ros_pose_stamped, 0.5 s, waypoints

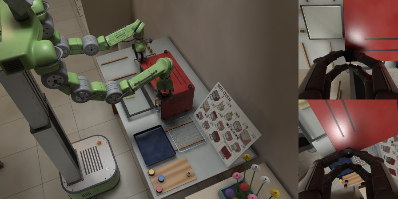R 607 -222 258, 0 0 -100, 92 -39 0, 19, tips 18 -16 146, 18 19 146, -18 6 143, -18 -7 143. L 598 155 258, 0 0 -100, -3 -100 0, 19, tips 18 18 147, 18 -17 147, -18 -6 142, -18 6 142. Base. Camera 198 -1133 1442, 21 60 -77, 93 -37 -5
right_pose: {position: {x: 0.6074, y: -0.2218, z: 0.2580}, orientation: {x: 0.835, y: 0.551, z: -0.001, w: 0.001}}
right_gripper: {position: 0.0193}
right_thumb: {thumb_x: 0.0183, thumb_y: -0.0164, thumb_z: 0.1462}
right_index: {index_x: 0.0184, index_y: 0.0189, index_z: 0.1464}
right_middle: {middle_x: -0.0184, middle_y: 0.0063, middle_z: 0.1428}
right_ring: {ring_x: -0.0184, ring_y: -0.0068, ring_z: 0.1428}
left_pose: {position: {x: 0.5981, y: 0.1553, z: 0.2582}, orientation: {x: -1.000, y: 0.017, z: 0.001, w: 0.001}}
left_gripper: {position: 0.0188}
left_thumb: {thumb_x: 0.0184, thumb_y: 0.0175, thumb_z: 0.1468}
left_index: {index_x: 0.0184, index_y: -0.0173, index_z: 0.1468}
left_middle: {middle_x: -0.0184, middle_y: -0.0063, middle_z: 0.1422}
left_ring: {ring_x: -0.0184, ring_y: 0.0062, ring_z: 0.1424}
base: {forward: 0.0000, left: 0.0000, turn_left: 0.000}

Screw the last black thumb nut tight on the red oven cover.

right_pose: {position: {x: 0.6002, y: -0.2147, z: 0.2575}, orientation: {x: 0.946, y: 0.324, z: 0.002, w: -0.001}}
right_gripper: {position: 0.0042}
right_thumb: {thumb_x: 0.0188, thumb_y: -0.0067, thumb_z: 0.1424}
right_index: {index_x: 0.0184, index_y: 0.0048, index_z: 0.1412}
right_middle: {middle_x: -0.0184, middle_y: 0.0029, middle_z: 0.1415}
right_ring: {ring_x: -0.0184, ring_y: -0.0034, ring_z: 0.1414}
left_pose: {position: {x: 0.6008, y: 0.1640, z: 0.2588}, orientation: {x: -0.963, y: 0.270, z: 0.003, w: 0.001}}
left_gripper: {position: 0.0038}
left_thumb: {thumb_x: 0.0185, thumb_y: 0.0099, thumb_z: 0.1442}
left_index: {index_x: 0.0194, index_y: -0.0080, index_z: 0.1427}
left_middle: {middle_x: -0.0184, middle_y: -0.0095, middle_z: 0.1436}
left_ring: {ring_x: -0.0184, ring_y: 0.0093, ring_z: 0.1438}
